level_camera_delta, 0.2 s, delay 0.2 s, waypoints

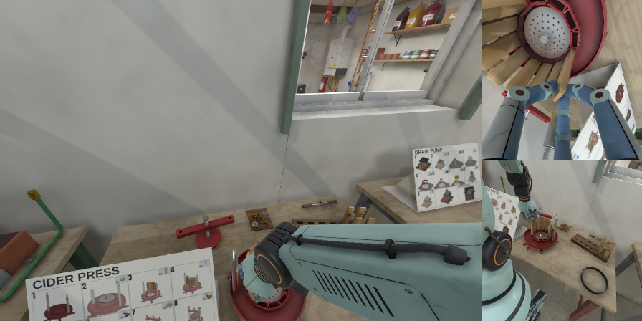R 34 512 234, -15 95 27, -77 6 -63, 5, tips 0 -14 147, 6 6 144, -6 7 144. Base. Camera 693, 0 50 86, 100 0 0

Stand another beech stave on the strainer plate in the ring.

R500510500501499501495t500517491i488487490m512490490 B500501500
